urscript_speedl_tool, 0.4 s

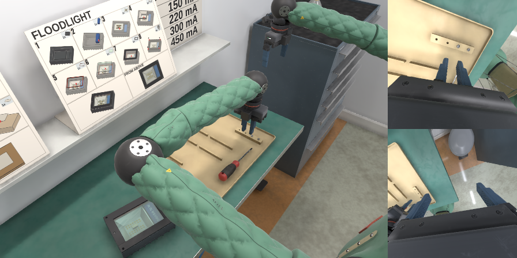R 315 628 1099, 0 100 0, 75 0 67, 110. L 192 788 850, -1 100 0, 81 0 -58, 21. Camera 863, -1 68 74, 100 2 0

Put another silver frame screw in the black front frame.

speedl(in_tool([0.000, -0.001, 0.000, 0.00, 0.00, 0.00]), a=5) # right
rq_move(0) # right
speedl(in_tool([0.070, 0.025, 0.041, -0.01, -0.01, -0.51]), a=5) # left
rq_move(206) # left
